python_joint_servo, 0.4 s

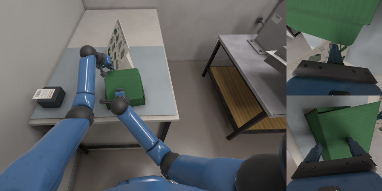R joints -38 15 97 -26 -74 124, 589 61 104, 72 3 -69, 69 3 73, 85. L joints -3 47 61 19 -79 1, 785 108 173, 45 -34 -82, 14 94 -31, 0. Torso joints 726. Base. Camera 103 -9 763, 59 -7 -80, -12 -99 0
right.servo_j([-0.660, 0.270, 1.695, -0.454, -1.285, 2.160])
right.gripper.move(0.085)
left.servo_j([-0.052, 0.827, 1.065, 0.328, -1.386, 0.013])
left.gripper.move(0.000)
torso.move(0.726)
base.move(0.000, 0.000, 0.000)

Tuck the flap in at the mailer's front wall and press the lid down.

right.servo_j([-0.659, 0.273, 1.691, -0.453, -1.286, 2.161])
left.servo_j([-0.090, 0.814, 1.070, 0.258, -1.371, 0.058])
